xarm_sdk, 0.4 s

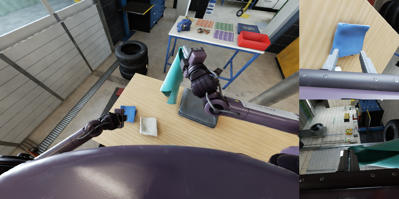R 551 -160 1296, 99 12 3, 3 0 -100, 2. L 393 179 915, 50 0 -87, 87 0 50, 49. Base. Head 0 58. Camera 123 0 1561, 53 0 -85, 0 -100 0
right.set_servo_cartesian([551.1, -159.6, 1296.3, -88.3, 0.0, -82.9])
right.set_gripper_position(18)
left.set_servo_cartesian([393.0, 179.4, 914.6, 150.0, 0.1, 90.2])
left.set_gripper_position(377)
base.move(0.0, 0.0, 0.0)
head.move(0.1, 57.9)

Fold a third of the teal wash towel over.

right.set_servo_cartesian([551.3, -159.7, 1296.5, -88.1, 0.0, -82.9])
right.set_gripper_position(0)
left.set_servo_cartesian([392.9, 179.5, 914.6, 150.0, 0.1, 90.2])
base.move(-0.1, 0.0, 0.0)
